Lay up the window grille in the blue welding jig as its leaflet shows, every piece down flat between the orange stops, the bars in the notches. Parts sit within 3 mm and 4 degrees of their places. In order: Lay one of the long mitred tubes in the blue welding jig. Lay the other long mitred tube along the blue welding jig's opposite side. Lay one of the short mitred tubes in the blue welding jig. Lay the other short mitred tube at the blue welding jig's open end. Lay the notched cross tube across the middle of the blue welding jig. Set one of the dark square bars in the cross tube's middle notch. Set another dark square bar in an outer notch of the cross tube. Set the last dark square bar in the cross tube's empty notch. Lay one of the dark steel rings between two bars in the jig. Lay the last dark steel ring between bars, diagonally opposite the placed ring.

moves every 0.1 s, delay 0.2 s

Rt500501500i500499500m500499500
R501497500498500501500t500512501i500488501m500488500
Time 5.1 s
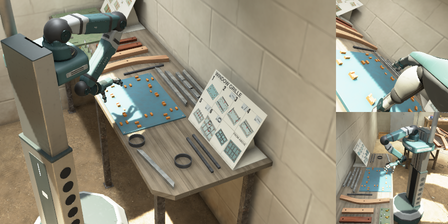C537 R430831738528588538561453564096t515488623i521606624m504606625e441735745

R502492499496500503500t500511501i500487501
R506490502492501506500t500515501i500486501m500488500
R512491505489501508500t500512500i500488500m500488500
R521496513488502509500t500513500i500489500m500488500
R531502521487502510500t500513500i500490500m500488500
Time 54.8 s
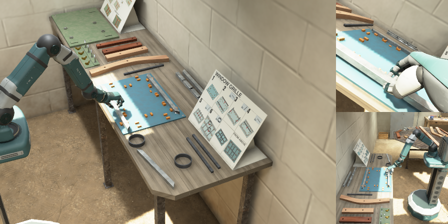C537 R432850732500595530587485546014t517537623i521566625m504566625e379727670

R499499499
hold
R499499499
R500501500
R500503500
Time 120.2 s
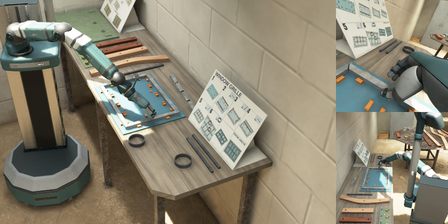C537 R481842711543588518554491416031t515524624i521569625m504571626e373756760

R495493518492487509500
R495495518492487509500
R495495518492487509500
R495495518493487509500
R495495519493487508500
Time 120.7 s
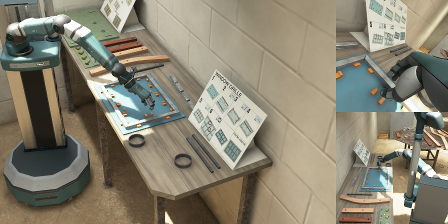C537 R477838720525596512573489433031t515524624i521569625m504570626e372747764

R496495519493486508500
R495496518493486508500
R495496518493486508500
R495495517493486507500
R495496516494488506500
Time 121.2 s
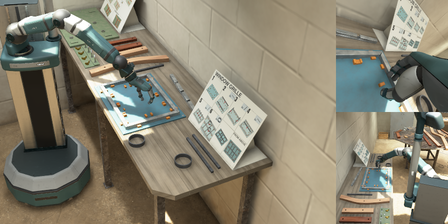C537 R474836729508600502589494454031t515524624i521569625m504570626e371742768

R497497512496491505500
R498498509497493504500
R499499505
hold
hold
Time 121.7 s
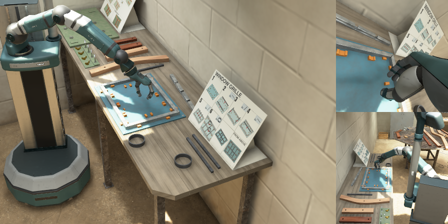C537 R472834735499600493596499473031t515524624i521569625m504570626e371739771

hold
B502500503
B510500510
B521500521
R500501499 B532501532
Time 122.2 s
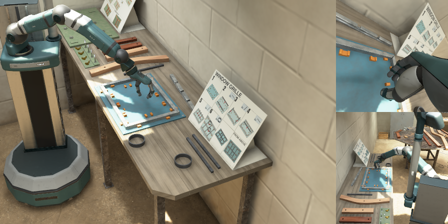C537 R472834737498600492597500475031t515524624i521569625m504570626e371739771

B542501542
R501500501 B551502550
B558503558
B563504564
R500500501 B567504567
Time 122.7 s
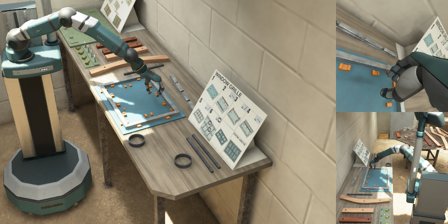C537 R486834743499600492599500489031t515524624i521569625m504570626e380739764

R500500501500499500500 B569504568
B569504569
B566504567
R500500501500500500500 B561504563
B556503557
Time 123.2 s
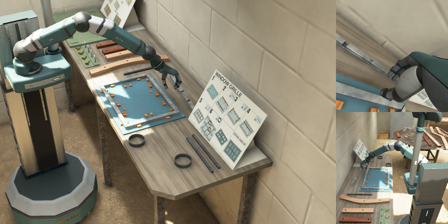C537 R508834758501600492599500515031t515524624i521569625m504570626e400739752

B549503548
R499499499 B540502540
B530501529
R499499500 B519501517
hold
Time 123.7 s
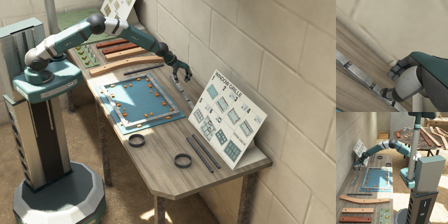C537 R521834772503600492594500533031t515524624i521569625m504570626e417739746

R500500499
hold
hold
hold
hold
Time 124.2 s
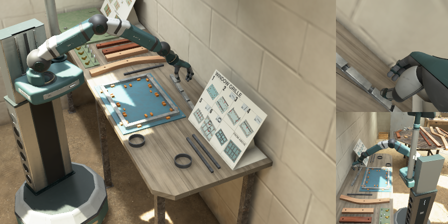C537 R523834773503600492594500535031t515524624i521569625m504570626e420739745

hold
hold
hold
R500508496500501500500
R501517492
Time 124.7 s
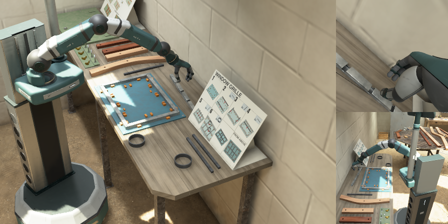C537 R523834773503600492594500535031t515524624i521569625m504570626e420739745

R502525491500501500500
R502528493500501500500
R500528495
R500524497
R500518499
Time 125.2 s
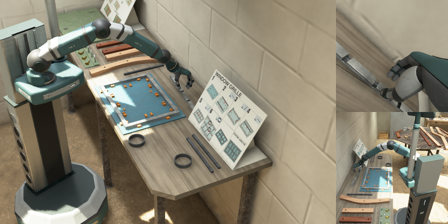C537 R524846770502600492594500533031t515524624i521569625m504570626e424746744

R500513500
R500510500
R499509500
R500505499
hold
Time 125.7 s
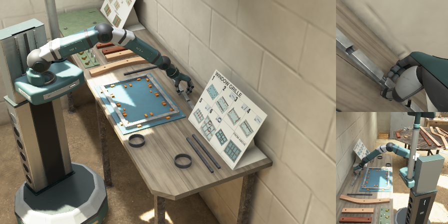C537 R524853770503600492594500533031t515524624i521569625m504570626e425750745

hold
hold
Rt500505500i500495500m500495500
hold
Rt500505500i500495500m500495500
Rt500505500i500495500m500494500
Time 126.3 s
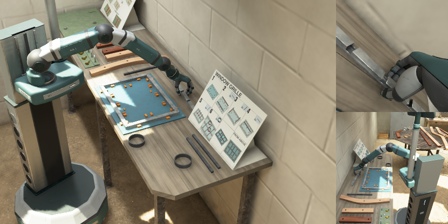C537 R524854770503600492594500533027t515526624i521567625m504568626e426751745

Ri500495500m500494500
Rt500504500i500499500m500494500
R499500500t500505499i499496499m500498499
Rt501518494i499489496m500494497
Rt503529487i499481492m500490494
Rt504532485i499479491m500488494
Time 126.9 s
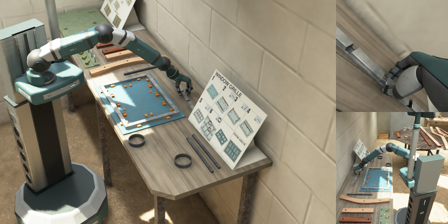C537 R524854770503600492594500533017t515531625i521562626m504562626e426751745

Rt504532486i499478491m501488495
hold
hold
hold
Rt505532486i498479491
Ri498483493
Rt504532486
hold
Rt503532486
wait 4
R500493500
R500485500
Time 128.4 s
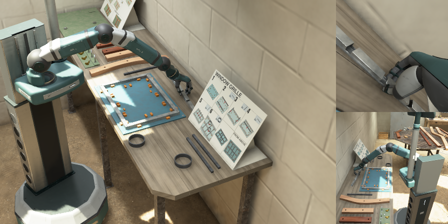C537 R523854770503600492594500533014t516532624i521561625m505562625e425751745

R500475500
R496470498
R483468495
R469471491499499499500
R458478488498498499500
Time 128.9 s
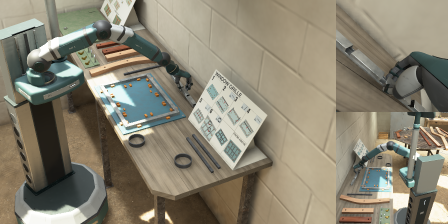C537 R523845770503600492594500533014t516533624i521561625m505562626e423745744

R453487486498497500500
R451493485497497500500
R450495485497497500500
R449497486498498500500
R450498486498498500500
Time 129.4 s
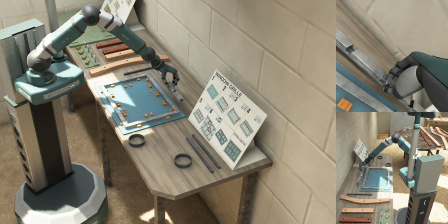C537 R503836763505599489593499537014t516533624i521562625m505562626e411724741

R451499485498498500500
R451501485497498500500
R453503486497498500500
R458505488498498500500
R471508492
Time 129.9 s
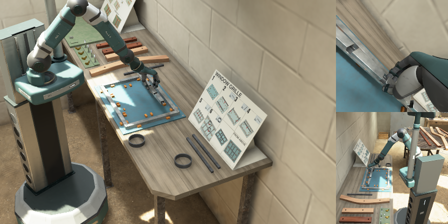C537 R477835755508599485592499540014t516533624i521562625m505562626e398711737

R484510496499499501500
R493508498
hold
hold
hold
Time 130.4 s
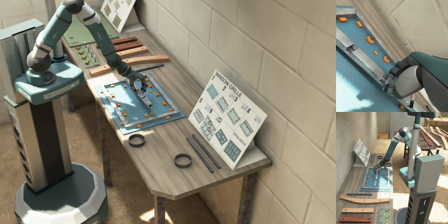C537 R463840751508598483591500542014t516533624i521562625m505562626e395709736

R499496501500499499500
R499494501499498498500
R498496501499498498500
R499501501499498498500
R499505501
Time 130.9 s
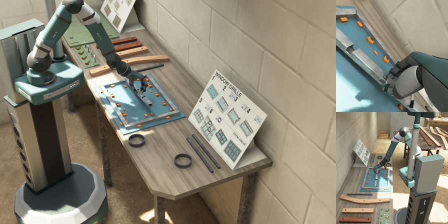C537 R463838751510598482590499544014t516533624i521562625m505562626e394708736

R499506501
R499506501
R499506501
R500507501
R500509501
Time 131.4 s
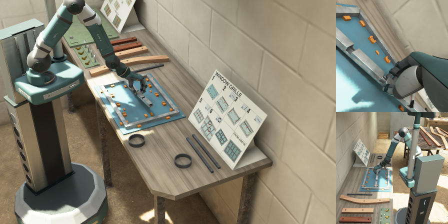C537 R463841751512598482589498545014t516533624i521562625m505562626e396709737

R500510501
R499510501
R499510500
R499510500
R500509500
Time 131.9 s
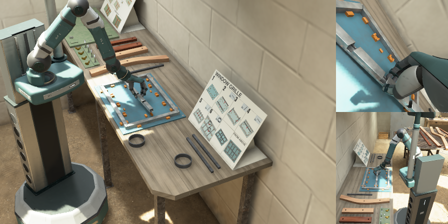C537 R463846751512598482589498545014t516533624i521562625m505562626e400713738

R499509500
R499507500
R500504499
hold
R500500499
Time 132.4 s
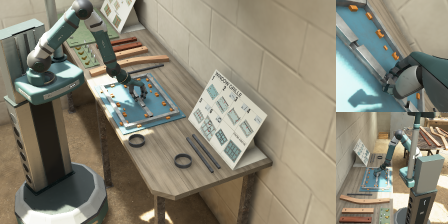C537 R463851751512598482589498545014t516533624i521562625m505562626e404716738

hold
hold
R500499499
R501499498
hold
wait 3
